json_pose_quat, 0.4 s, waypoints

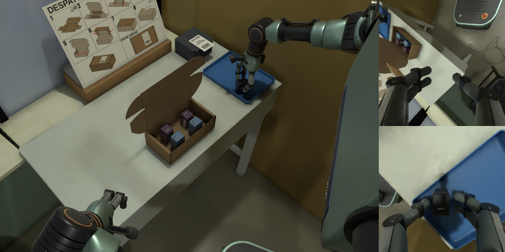R 352 -572 51, 9 6 -99, 53 -85 0, 45, tips 0 -32 145, 12 31 147, -12 30 146. L 475 123 230, 8 -48 -87, -13 86 -49, 40, tips 0 29 145, 12 -28 146, -12 -28 146. Base. Camera 238 318 926, 20 -57 -80, -93 -37 3
{"right": {"position": [0.352, -0.572, 0.051], "rotation": [0.016, -0.959, -0.278, -0.049], "gripper": 0.045, "thumb": [0.000, -0.032, 0.145], "index": [0.012, 0.031, 0.147], "middle": [-0.012, 0.030, 0.146]}, "left": {"position": [0.475, 0.123, 0.230], "rotation": [0.021, -0.071, 0.965, -0.252], "gripper": 0.040, "thumb": [0.000, 0.029, 0.145], "index": [0.012, -0.028, 0.146], "middle": [-0.012, -0.028, 0.146]}, "base": [0.000, 0.000, 0.000]}

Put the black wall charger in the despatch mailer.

{"right": {"rotation": [0.015, -0.959, -0.278, -0.049], "gripper": 0.022, "thumb": [0.000, -0.020, 0.145], "index": [0.012, 0.019, 0.147], "middle": [-0.012, 0.018, 0.146]}, "left": {"gripper": 0.039, "index": [0.012, -0.027, 0.146], "middle": [-0.012, -0.027, 0.146]}}
